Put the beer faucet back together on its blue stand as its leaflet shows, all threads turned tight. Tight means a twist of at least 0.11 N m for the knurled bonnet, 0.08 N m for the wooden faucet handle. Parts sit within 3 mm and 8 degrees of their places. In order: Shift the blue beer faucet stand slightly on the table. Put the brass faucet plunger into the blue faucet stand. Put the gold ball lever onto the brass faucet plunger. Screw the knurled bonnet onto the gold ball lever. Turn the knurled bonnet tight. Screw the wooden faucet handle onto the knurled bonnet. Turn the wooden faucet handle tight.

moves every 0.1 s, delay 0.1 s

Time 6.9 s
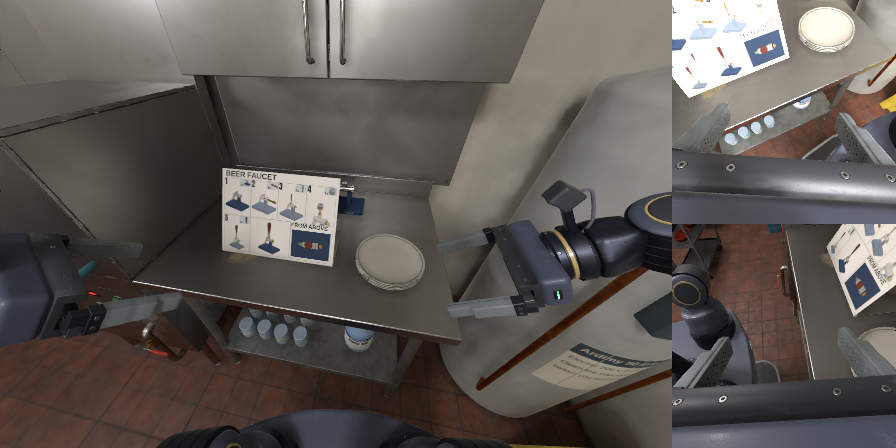C540 R548575306419556518522500598110e585547218 L444564298541567562578510438110e438561195 E502540

hold
R500497500 L500497500
R500491500e500491500 L500491500e500492500
R500483500e500482500 L500483500e500483500
R500477501e500477500 L500477500e500477500
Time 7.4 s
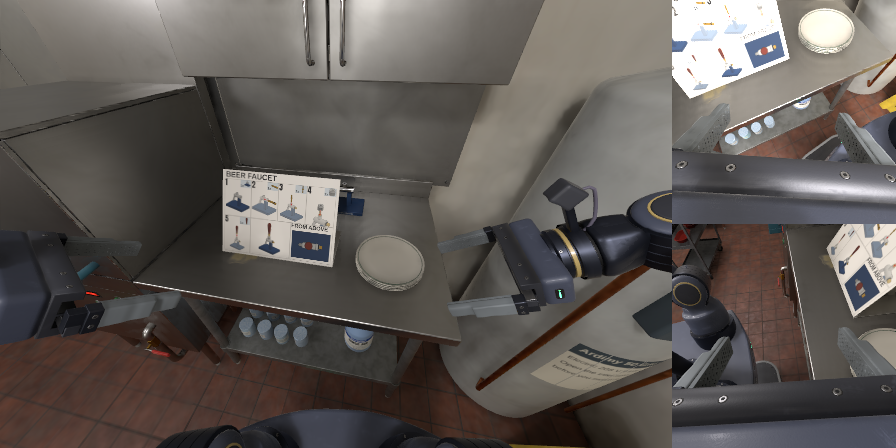C540 R548574306419556518522500598110e585548218 L444563298541567562578510438110e438562195 E502540

R500473501e500478501 L500473500e500476502
R500475500e500479500 L500475501e500477502
R500478500e500479500 L500478501e500478501
R500479500e500479500 L500479500e500479500
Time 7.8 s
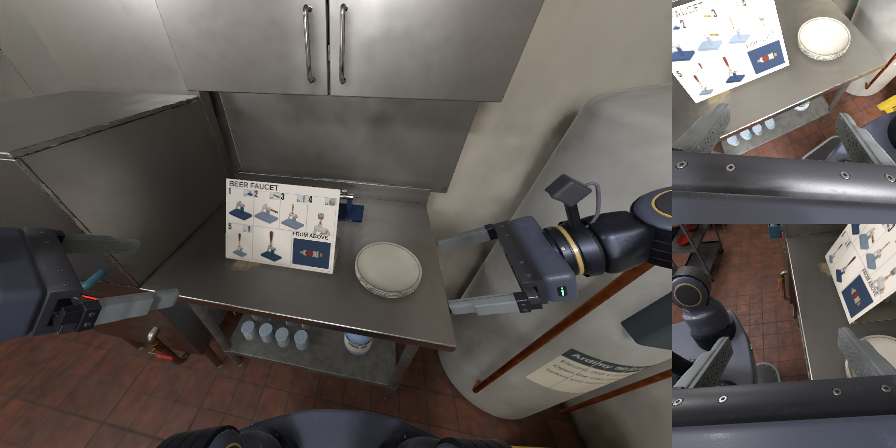C540 R548573306419556518522500598110e585548218 L444562298541567562578510438110e438561196 E502540

R500479500e500479500 L500479500e500480500
R500480500e500479500 L500480500e500480500
R500483500e500479500 L500483501e500480498
R500490500e500483500 L500490500e500485498
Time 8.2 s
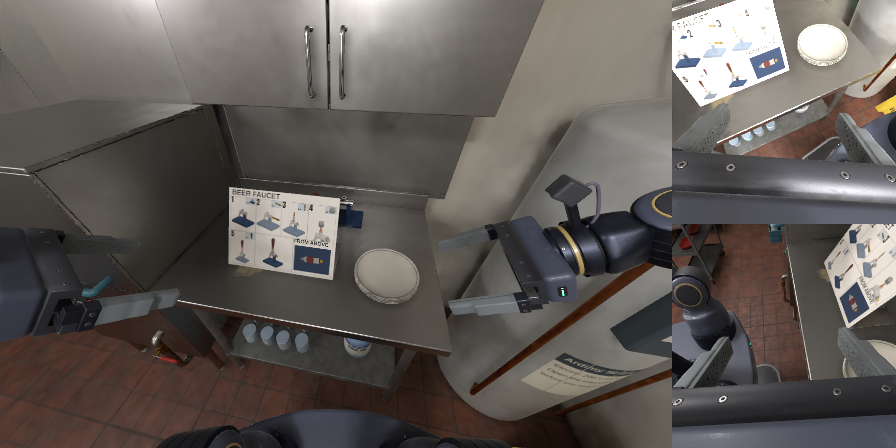C540 R548573306419556518522500598110e585548218 L444562298541567562578510438110e438561196 E502540

hold
hold
hold
hold
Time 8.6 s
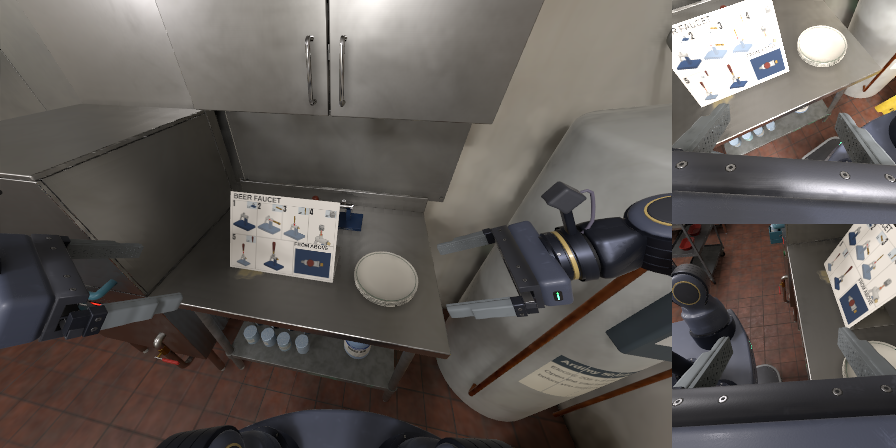C540 R548575306419556518522500598110e584547218 L444564298541567562578510438110e438561195 E502540

hold
B500501499
B499502494
B498504488
B497507481
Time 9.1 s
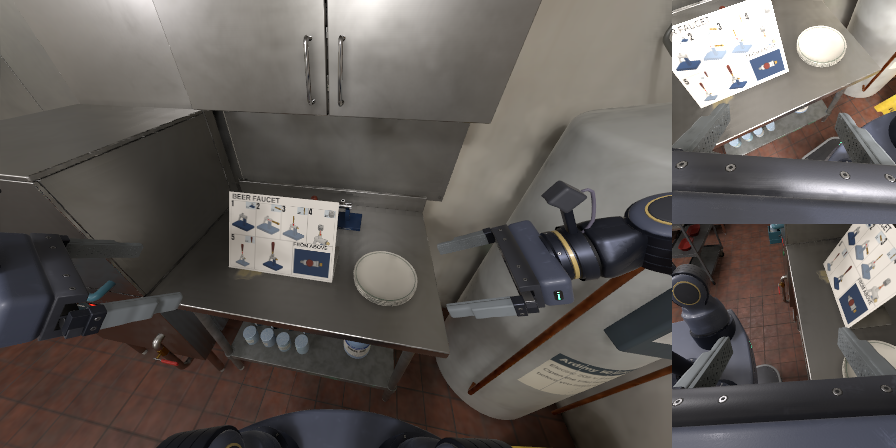C540 R548575306419556518522500598110e585547218 L444564298541567562578510438110e439561195 E502540

B497509475
B496511469
L499500501 B495514463
B494517456
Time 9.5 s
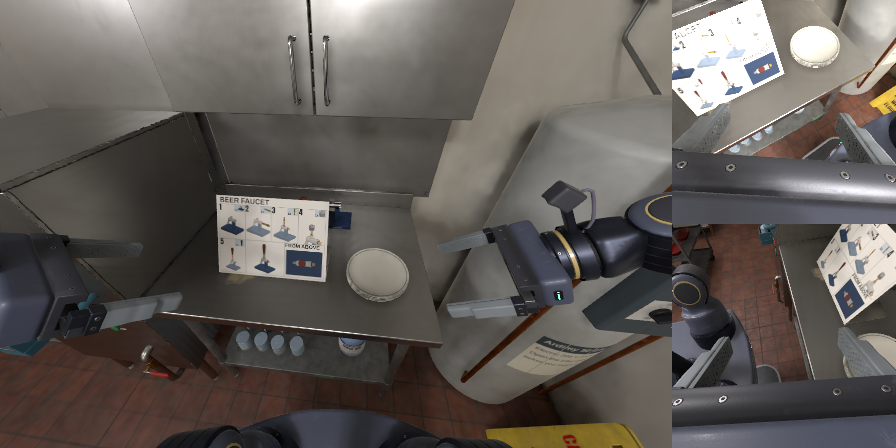C540 R548575306419556518522500598110e585547219 L444564298541567562578510438110e439561194 E502540

B493518451
B492520446
B492522441
B492524437
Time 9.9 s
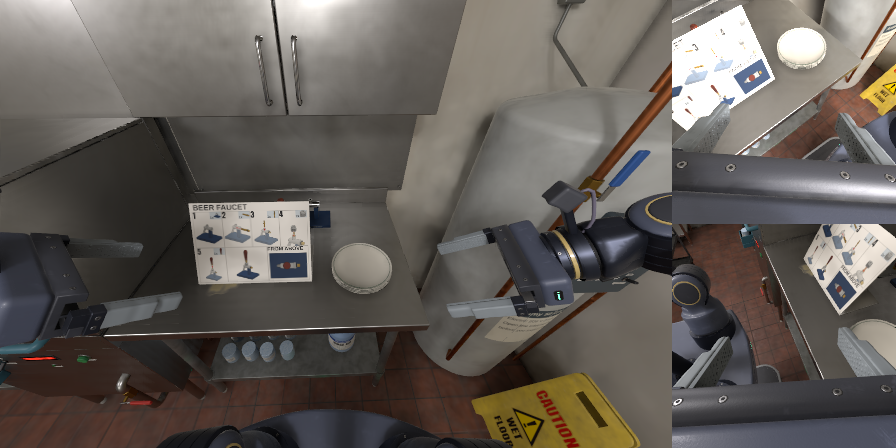C540 R548575306419556518522500598110e586547220 L444564298541567562578510438110e440561194 E502540

B491526430
B491527428
B490528425
B490530420
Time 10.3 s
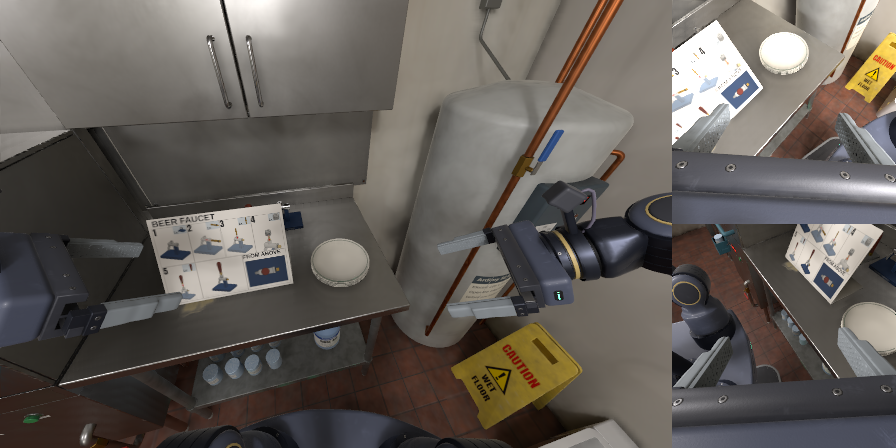C540 R548575306419556518522500598110e586547221 L444564298541567562578510438110e441561194 E502540

B490530420
B490532415
B489532413
B489533412
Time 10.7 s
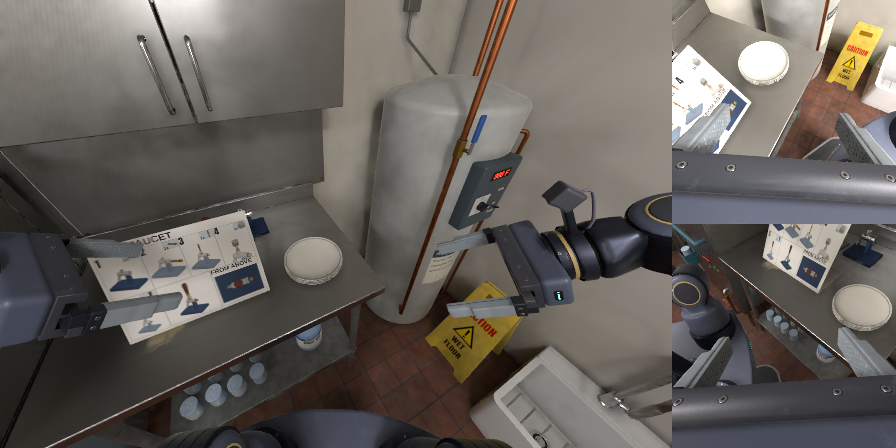C540 R548575306419556518522500598110e587547221 L444564298541567562578510438110e441561194 E502540

B489533412
B489533412
B489533413
B490532415
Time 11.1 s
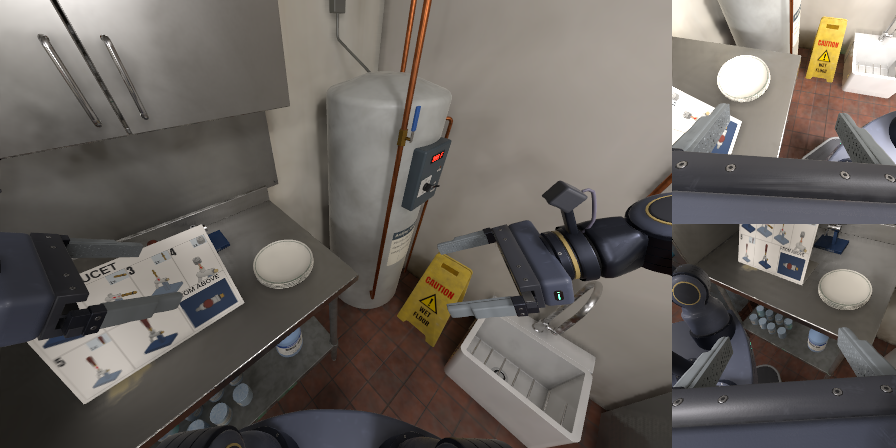C540 R549575306419556518522500598110e587547221 L444564299541567562578510438110e441561194 E502540

B490532413
B490532415
B489531418
B490530421
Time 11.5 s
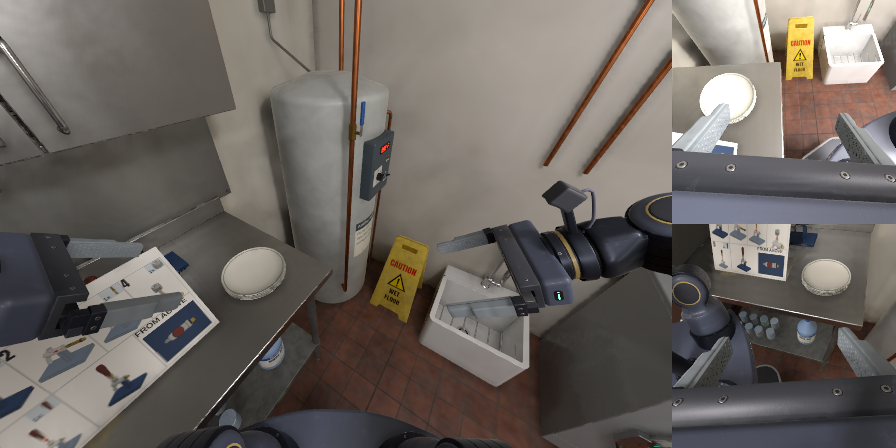C540 R548575306419556518522500598110e587547221 L444564298541567562578510438110e441561194 E502540

B491528425
B491527427
B491526430
B491524435
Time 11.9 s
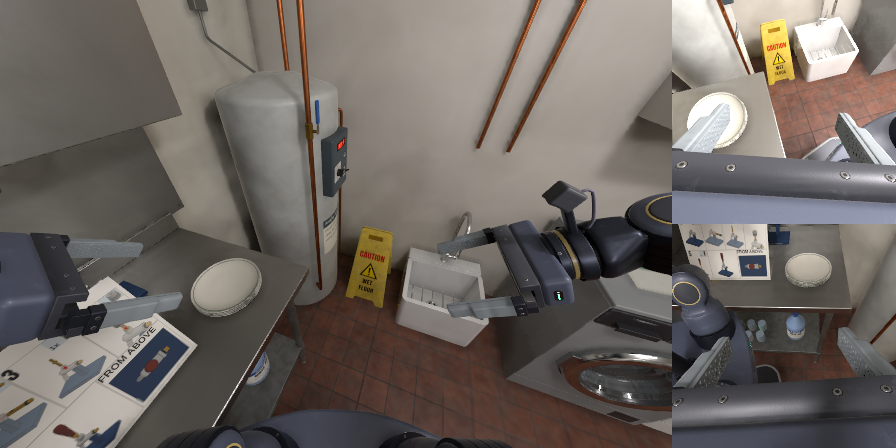C540 R548575306419556518522500598110e586547220 L444564298541567562578510438110e441561194 E502540

B492522440
R500500501 B493520446
B493519450
B494517455
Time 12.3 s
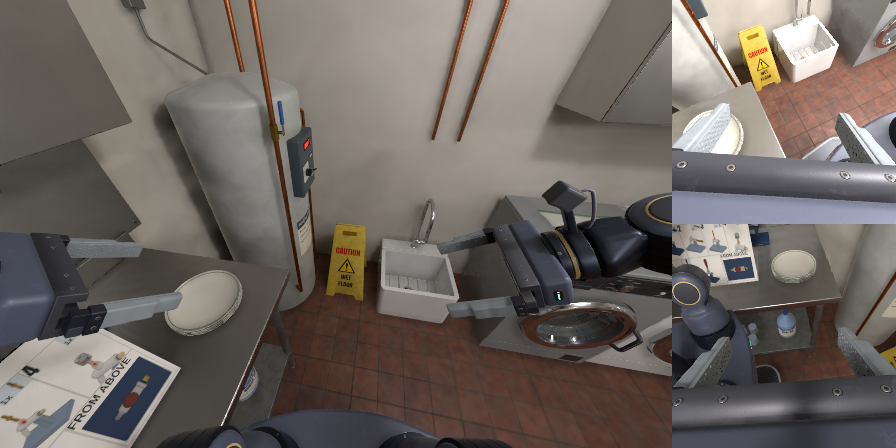C540 R548575306419556518522500598110e586547220 L444564298541567562578510438110e440561194 E502540

B495514462
B495512468
B496510474
B497507480
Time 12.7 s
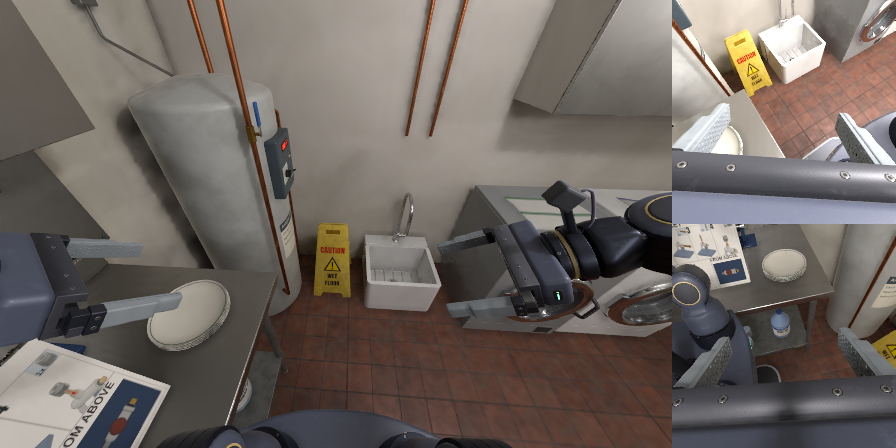C540 R548575306419556518522500598110e585547219 L444564298541567562578510438110e439561195 E502540

B498504487
hold
hold
hold
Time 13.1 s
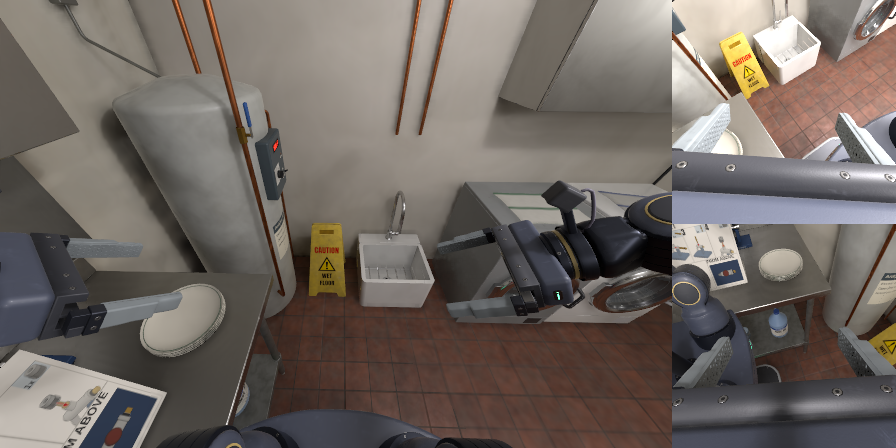C540 R548575306419556518522500598110e585547218 L444564298541567562578510438110e438561195 E502540

hold
hold
E503500
E518501
E544501
